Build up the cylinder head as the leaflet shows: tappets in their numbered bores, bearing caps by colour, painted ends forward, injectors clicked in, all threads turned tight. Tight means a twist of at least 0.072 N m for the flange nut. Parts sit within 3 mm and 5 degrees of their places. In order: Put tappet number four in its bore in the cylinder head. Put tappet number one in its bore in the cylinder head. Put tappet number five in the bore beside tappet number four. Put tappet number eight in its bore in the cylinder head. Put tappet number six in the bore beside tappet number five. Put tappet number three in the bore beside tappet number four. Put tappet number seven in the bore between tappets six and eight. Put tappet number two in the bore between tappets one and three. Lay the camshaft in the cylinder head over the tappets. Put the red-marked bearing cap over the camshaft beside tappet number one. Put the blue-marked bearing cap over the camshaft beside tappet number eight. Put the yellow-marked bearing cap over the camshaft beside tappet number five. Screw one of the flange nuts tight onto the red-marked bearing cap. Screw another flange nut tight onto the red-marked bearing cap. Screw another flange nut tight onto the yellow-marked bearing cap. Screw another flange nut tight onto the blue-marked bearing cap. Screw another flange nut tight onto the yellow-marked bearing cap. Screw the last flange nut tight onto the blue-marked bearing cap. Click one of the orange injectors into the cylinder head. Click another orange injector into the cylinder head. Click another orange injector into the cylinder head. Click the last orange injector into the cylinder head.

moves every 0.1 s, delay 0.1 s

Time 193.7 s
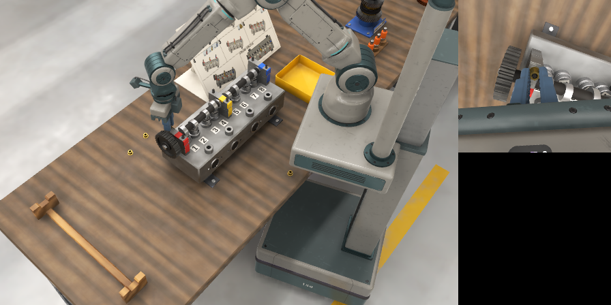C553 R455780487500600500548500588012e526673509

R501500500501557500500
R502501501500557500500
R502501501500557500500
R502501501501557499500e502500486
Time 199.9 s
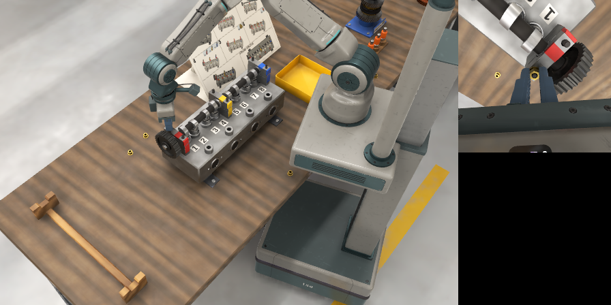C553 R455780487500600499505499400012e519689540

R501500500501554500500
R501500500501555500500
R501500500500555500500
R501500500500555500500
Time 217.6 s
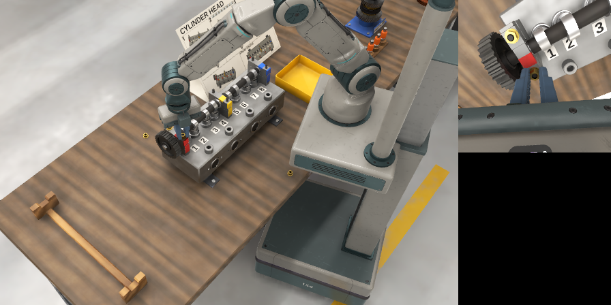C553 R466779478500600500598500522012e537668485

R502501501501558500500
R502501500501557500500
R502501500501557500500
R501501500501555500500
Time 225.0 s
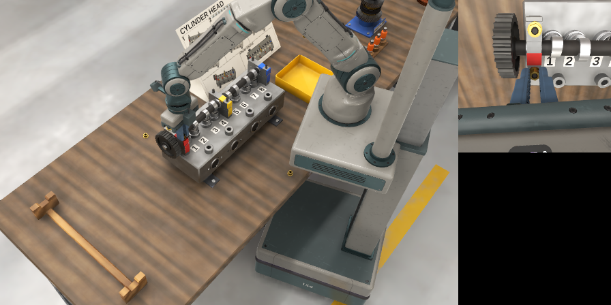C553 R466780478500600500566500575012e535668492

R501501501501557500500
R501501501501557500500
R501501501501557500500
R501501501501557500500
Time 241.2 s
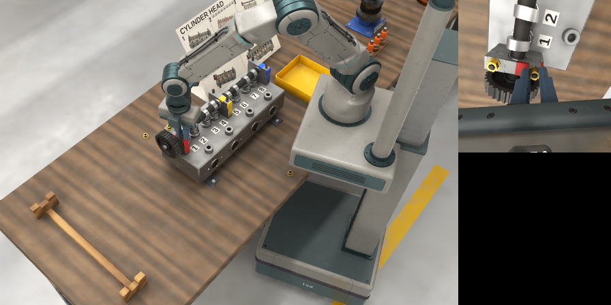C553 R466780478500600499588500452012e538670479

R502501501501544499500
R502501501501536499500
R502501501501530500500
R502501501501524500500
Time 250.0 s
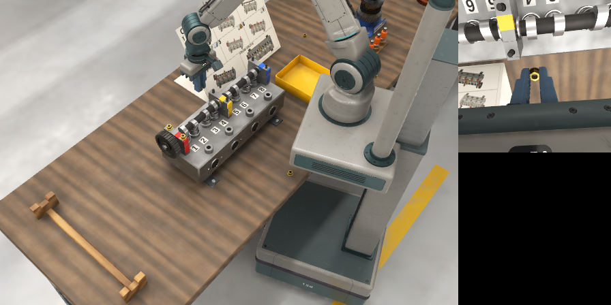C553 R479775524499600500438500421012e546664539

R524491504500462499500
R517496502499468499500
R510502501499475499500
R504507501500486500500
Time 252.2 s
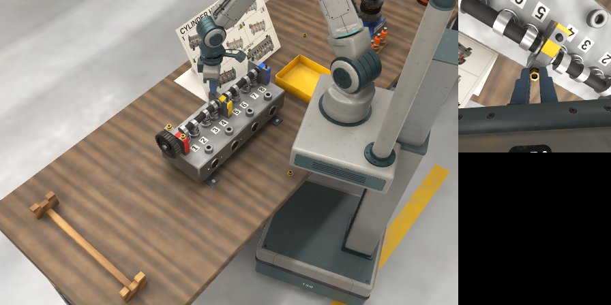C553 R488779525500600500492500400012e552663545

hold
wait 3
R499500500500512500500
R499500500500527500500
R499500500500542500500
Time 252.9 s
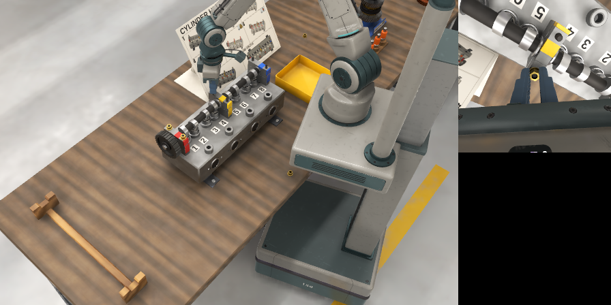C553 R488779525500600500481500402012e551663543

R499500500500552500500
R499501500501556500500
R499501500501557500500
R499501500501557500500
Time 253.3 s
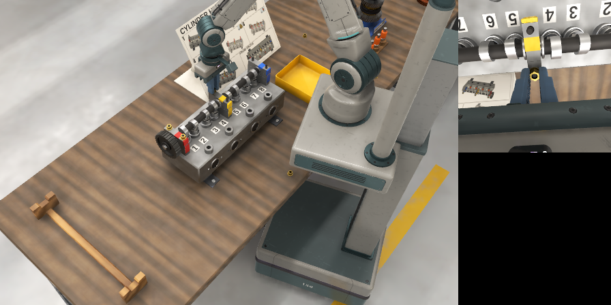C553 R488779525500600500420500440012e551660536

R500501500501558500500
R500501500501558500500
R500501500501557500500
R500501500501557500500
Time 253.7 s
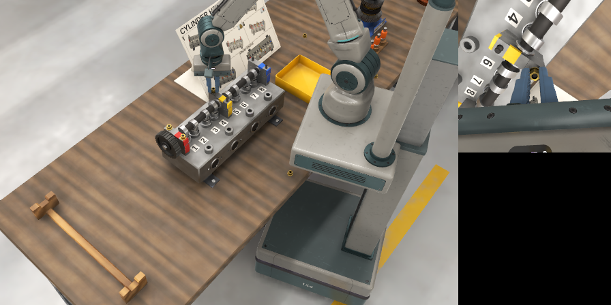C553 R488779525500600500402500520012e550659529

R500501500501557500500
R500501500500557500500
R500501500500557500500
R500501500501557500500
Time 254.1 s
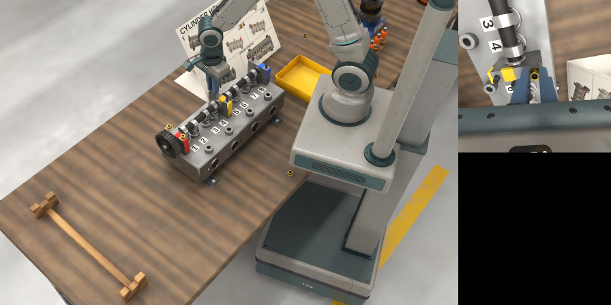C553 R488779525500600500448500586012e549658523

R500501500501558500500
R500501500500558500500
R500501500500557500500
R500501500500557500500
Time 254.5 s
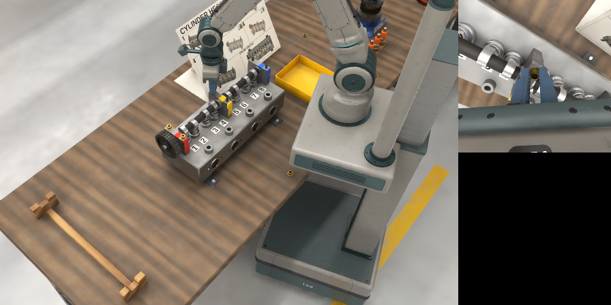C553 R488779525500600500519500598012e549658519

R501501500500557500500
R501501500501557500500
R501501499501557499500
R501501499500557499500
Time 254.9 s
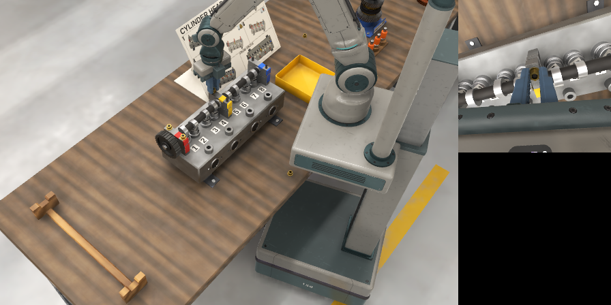C553 R488780525500600500590500543012e548658512

R501501499500557500500
R501501499501557500500
R501501499501557499500
R501501499500557499500
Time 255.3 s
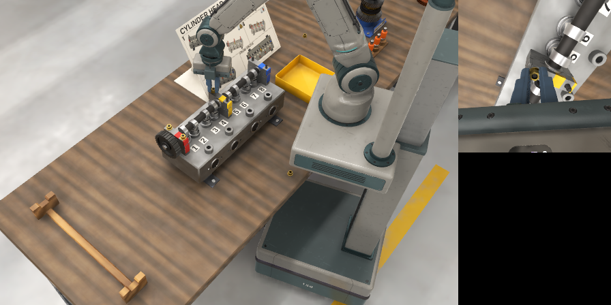C553 R488780525500600500593500462012e547658506

R501501499500557500500
R501501499500557500500
R500501499500556500500
R500501499501547499500
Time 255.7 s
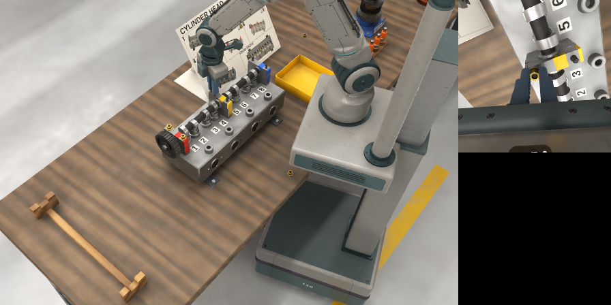C553 R488780525500600500535500406012e546659500

R500501499500535499510
R500501499500519500500
R500501500500507500500
hold
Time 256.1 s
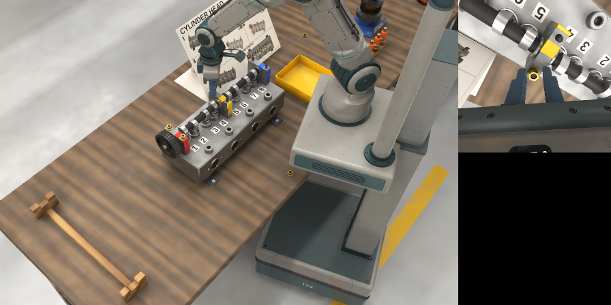C553 R488780525500600500493500400022e545660497

R500500501500498500500
R501500500500487500500
R501499500500474500500
R500499501500459500500
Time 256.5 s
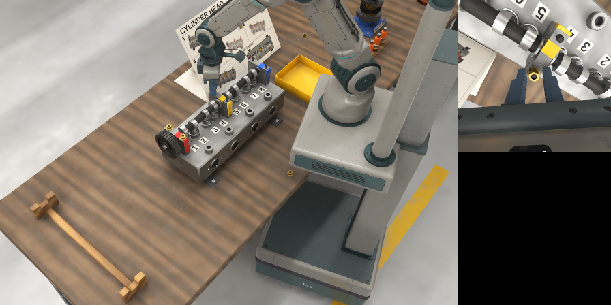C553 R488780525500600500499500400022e545660498

R499500500499448500500
R500500500499444500500
R500500500499443500500
R500500500499443500500
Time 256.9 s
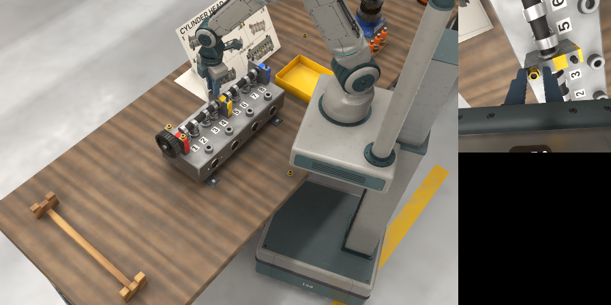C553 R488780525500600500563500422022e546659503

R499500500499443500500
R500499501499443501500
R500499500499443501500
R500500500500443500500
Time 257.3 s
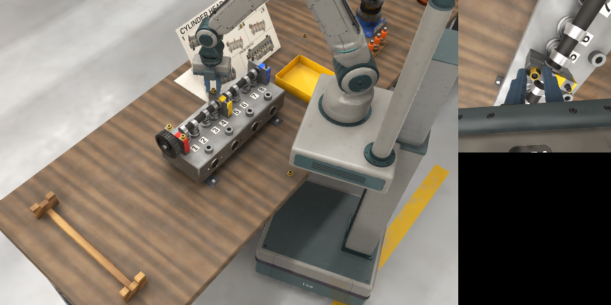C553 R488780525500600500600500494022e547658509

R500501500500443500500
R500500500499443500500
R500499500499443500500
R500500500500443500500
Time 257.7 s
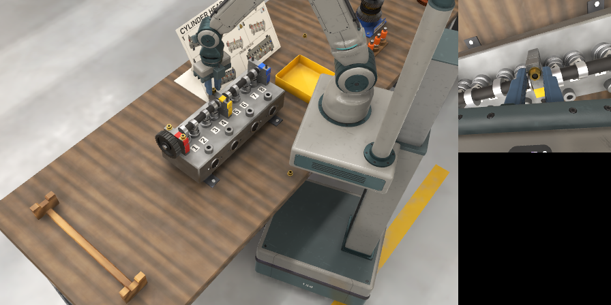C553 R488780525500600500564500577022e548658516

R500500500500443500500
R500500500500443500500
R500500500499443500500
R500500500499443500500
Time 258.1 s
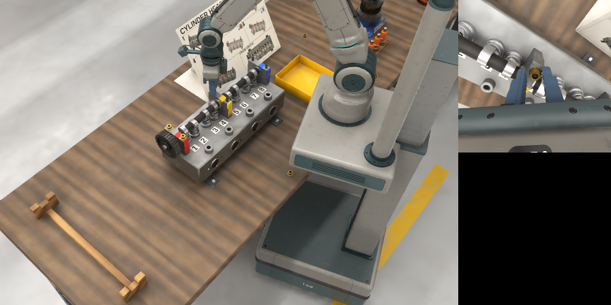C553 R488780525500600500486500599022e549658521

R500500500500443500500
R500500500500443500500
R500500500500443500500
R500500501500443500500
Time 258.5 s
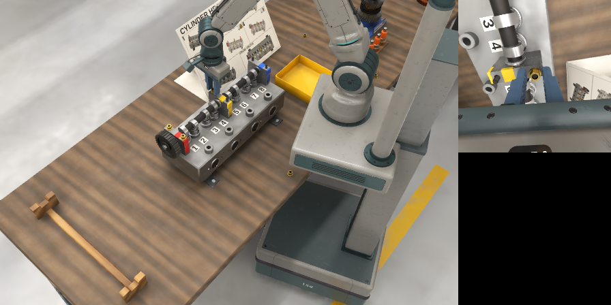C553 R488780525500600500417500556022e550658527

R501500500500443500500
R501500500499443500500
R500500500499443499500
R500500501500443500500
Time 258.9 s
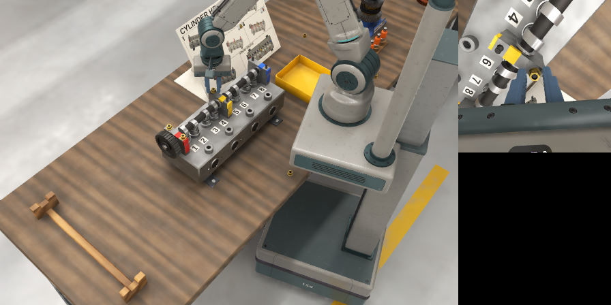C553 R488780525500600500401500487022e550659532

R499500500500443500500
R500500500500443500500
R500500500499445500500
R500500500499453500500
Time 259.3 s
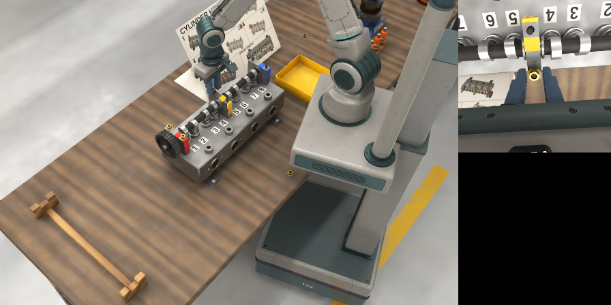C553 R488780525500600500443500418022e551661539

R500500500500465500500
R500500500500481500500
R500500500500493500500
hold
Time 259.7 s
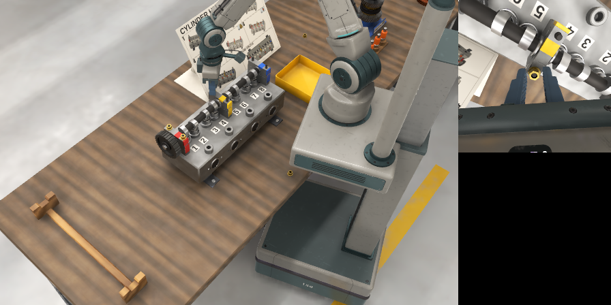C553 R488780525500600500491500400022e551663545

R500500500500500500484
hold
hold
hold
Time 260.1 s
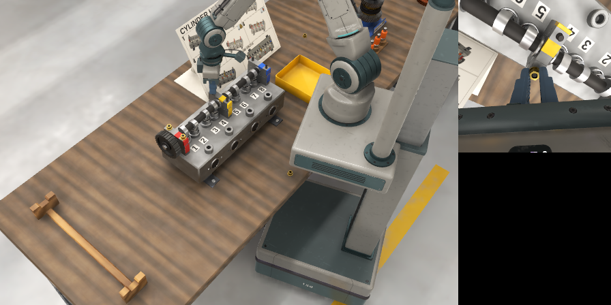C553 R488780525500600500493500400012e551663545

hold
hold
R500500500500513500500
R500500500500528500500
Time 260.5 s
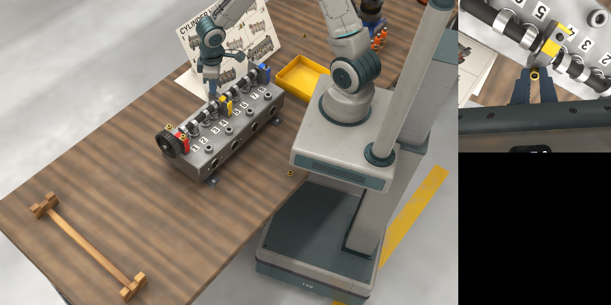C553 R488780525500600500491500400012e551663544

R500500500500542500500
R500500499500551500500
R500500499501556500500
R500500499501557500500
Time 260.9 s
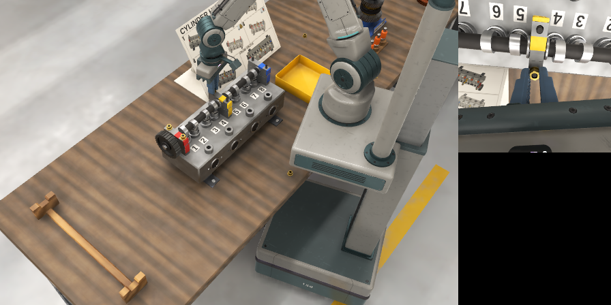C553 R488780525500600500441500419012e551661540

R500500499500557500500
R500500499500557500500
R500500499501557500500
R500500499501557500500
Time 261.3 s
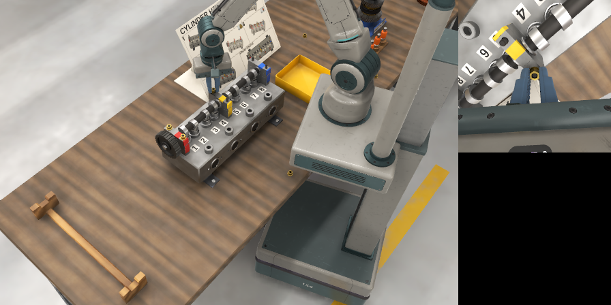C553 R488780525500600500401500489012e550659532

R500500499500557500500
R500500499500557500500
R500500499500557500500
R499500499500557500500
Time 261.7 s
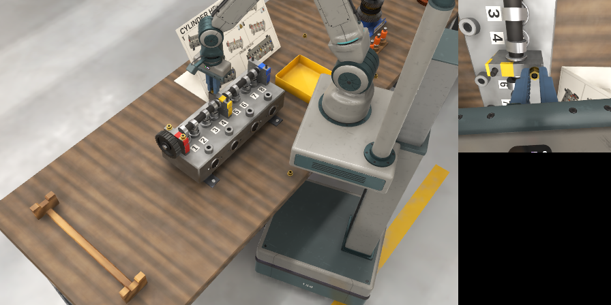C553 R488780525500600500425500566012e549658525

R499500499501557500500
R499500499501557500500
R499500500500557500500
R499500500500557500500
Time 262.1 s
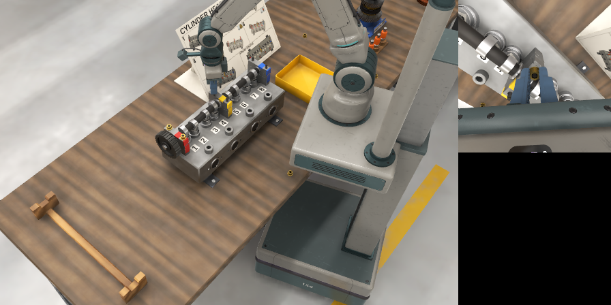C553 R488780525500600500498500600012e549658520

R499500500501557500500
R500500500501557500500
R500500500501557500500
R500500500501557500500
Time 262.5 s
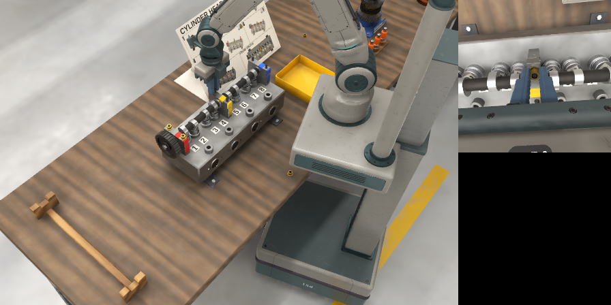C553 R488780525500600500579500561012e548658513

R500500500501557500500
R500500500501557500500
R500500500501557500500
R501500500501557500500
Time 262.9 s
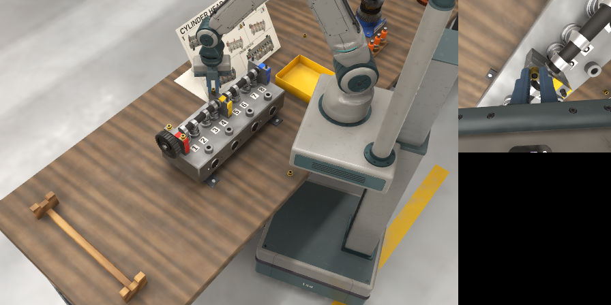C553 R488780525500600500600500493012e547658509

R501500500501557500500
R501500500501557500500
R501500500500557499500
R501500500500556499500
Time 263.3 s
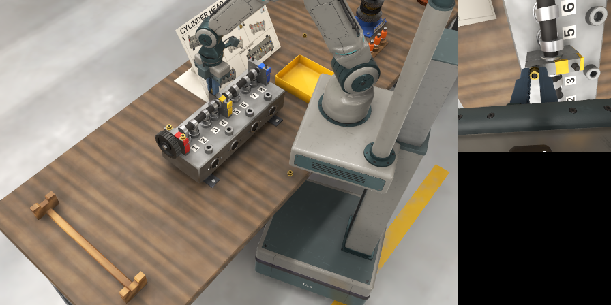C553 R488780525500600500553500415012e546659501

R501500500501547499500
R501500499501535500510
R501500499500520500500
hold
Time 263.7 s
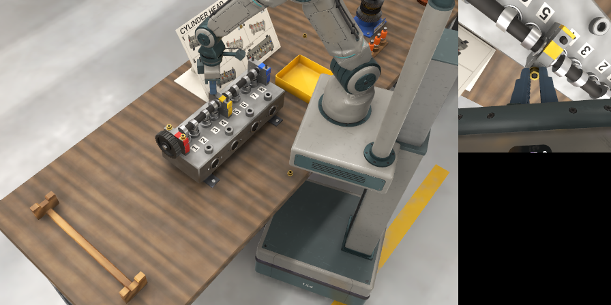C553 R488780525500600500499500400012e545660497

hold
R500500501500497500500
R500500501500487500500
R500500500500474500500
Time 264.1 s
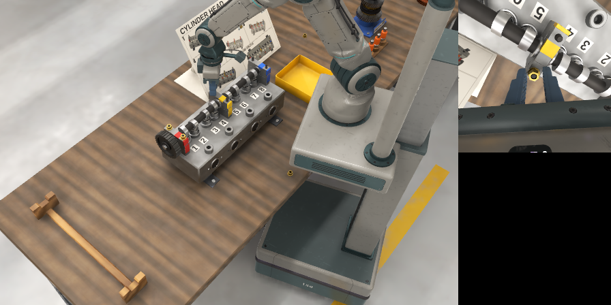C553 R488780525500600499493499400022e545660497

R500500500500459500500
R500500500500449500500
R500500501500444500500
R500500501499443500500
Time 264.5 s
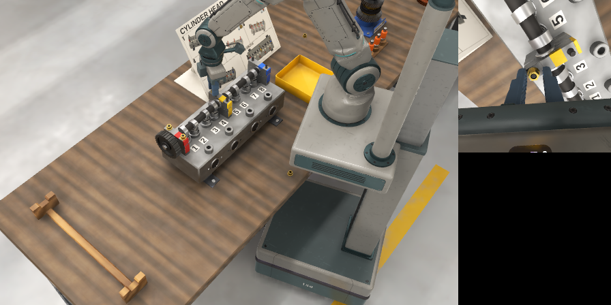C553 R488780525500600500545500411022e545659501

R500500500499443500500
R500499500499443500500
R500499500499443500500
R500500500499443500500
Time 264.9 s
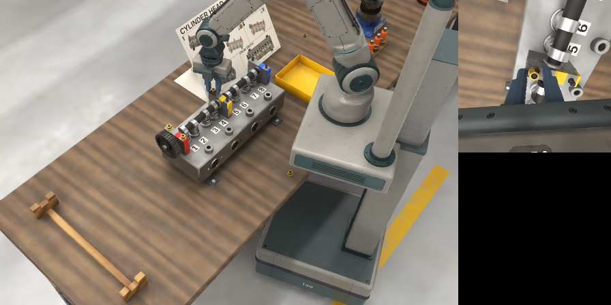C553 R488780525500600500599500484022e547658509

R500500500499443500500
R500500500500443500500
R500500500500443500500
R500500500499443500500
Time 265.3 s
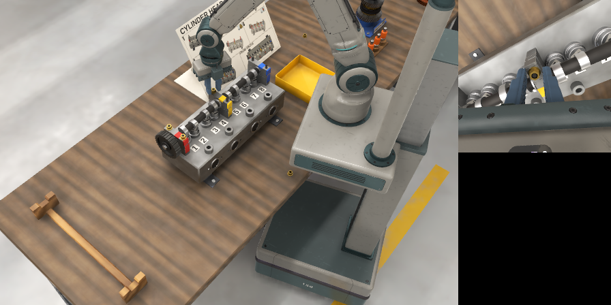C553 R488780525500600500578500562022e548658514

R500500500499443500500
R500500500499443500500
R500500500500443500500
R500500500500443500500
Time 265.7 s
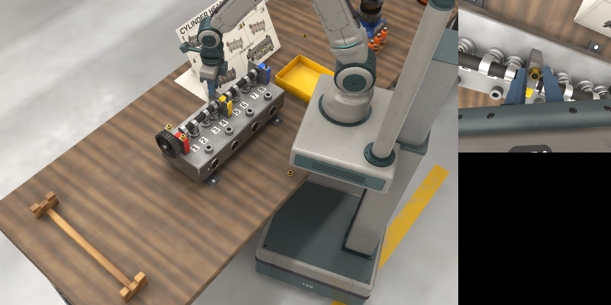C553 R488780525500600500517500599022e548658519

R500500500499443500500
R500500500499443500500
R500500501500443500500
R500500500500443500500
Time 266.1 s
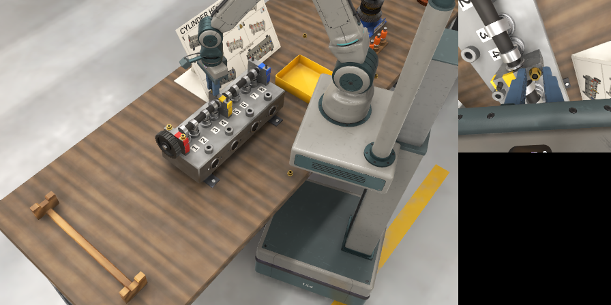C553 R488780525500600500431500572022e549658526

R500500500500443500500
R500500500499443500500
R501500500499443500500
R500500500500443500500
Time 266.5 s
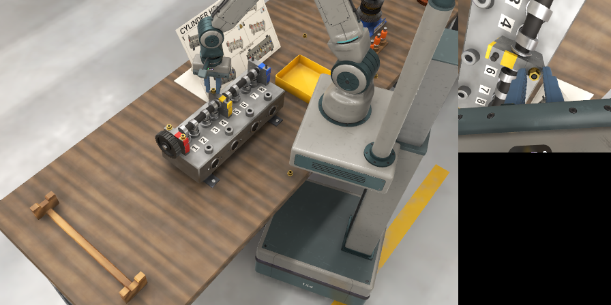C553 R488780525500600500400500508022e550659530

R500500500500443500500
R500500500500443500500
R500500501499443500500
R500500501499444500500
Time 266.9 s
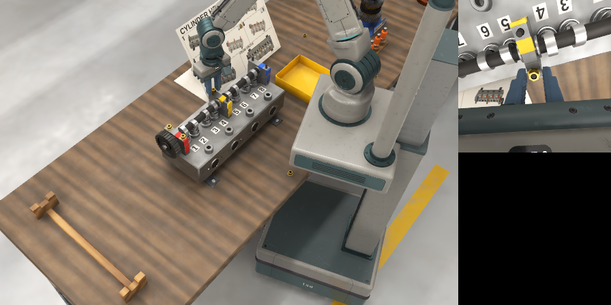C553 R488780525500600500435500424022e551661539

R500500500500453500500
R500500500500465500500e501506516
R500499500500481500500
hold
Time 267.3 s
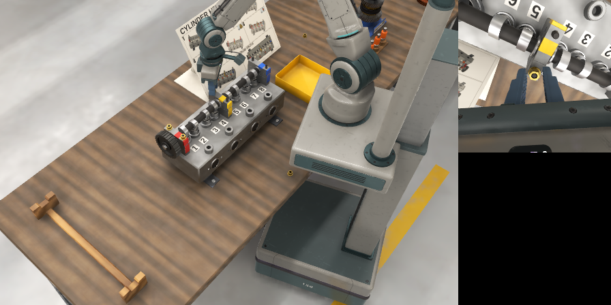C553 R488780525500600500490500400022e551664546

R500500500500499500500
R500500499500500500484
R500500500
hold
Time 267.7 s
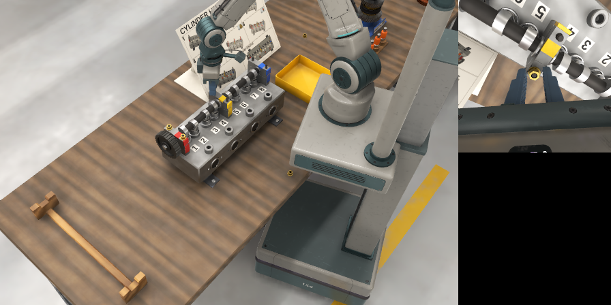C553 R488780525500600500493500400017e551664546

hold
hold
hold
R500500500500513500500
R500500500500527500500
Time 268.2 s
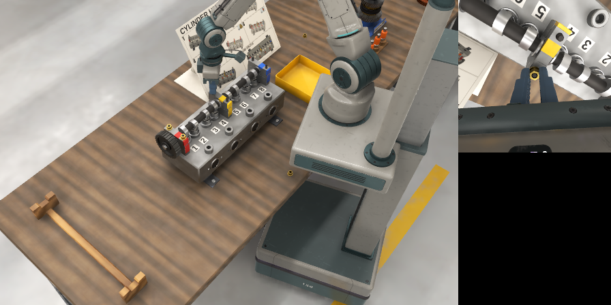C553 R488780525500600500486500401012e551663545

R500500500500541500500
R500500499500551500500
R500500499500556500500
R500500499501557500500
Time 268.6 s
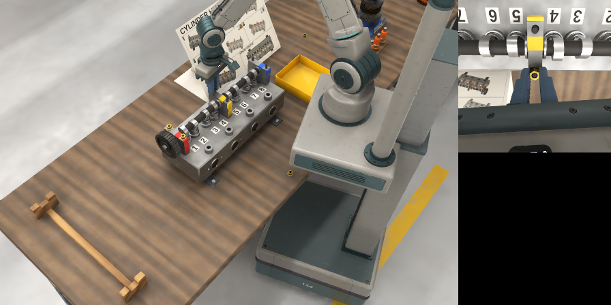C553 R488780525500600500426500433012e551661538

R500500499501557500500
R500500499500557500500
R500500499500557500500
R500500499500557500500
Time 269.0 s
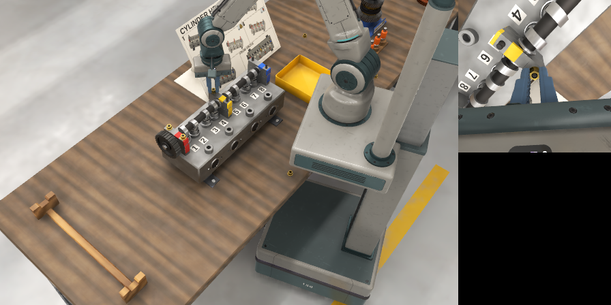C553 R488780525500600500400500509012e550659531

R500500499500557500500
R500500499501557500500
R500500499501557500500
R499500499500557500500
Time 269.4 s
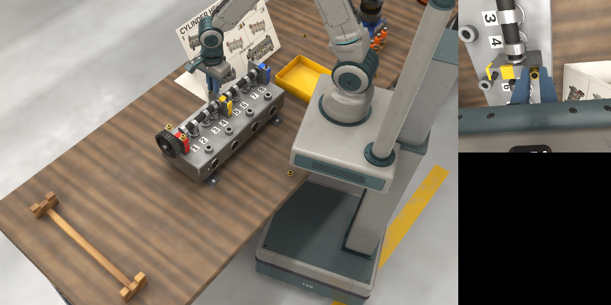C553 R488780525500600500432500573012e549658526

R499500499500557500500
R499501499500557500500
R499501500500557500500
R499501500501557500500
